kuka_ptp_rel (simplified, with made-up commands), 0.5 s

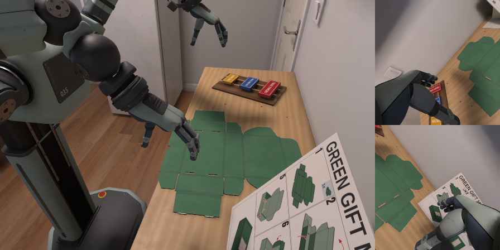R joints 152 46 48 113 62 -7 -28, 505 -246 1090, 0 0 -100, 100 0 0, 81, tips 13 -10 103, 18 89 104, 3 90 105, -11 90 102. L joints 152 32 51 101 62 -16 -24, 530 194 1144, 0 0 -100, -100 0 0, 81, tips 13 10 103, 18 -89 104, 3 -89 105, -11 -90 102. Torso joints 708. Base. Camera 613 -579 1399, -16 78 -60, 98 18 -4

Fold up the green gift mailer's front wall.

R: PTP_REL {A1 0.16, A2 0.05, A3 0.05, A4 0.22, A5 0.11, A6 0.01, A7 0.14}
L: PTP_REL {A1 0.16, A2 0.16, A3 0.03, A4 0.24, A5 0.07, A6 0.03, A7 0.06}
SET_base({forward 24.0, left 27.1, turn_left -2.12})
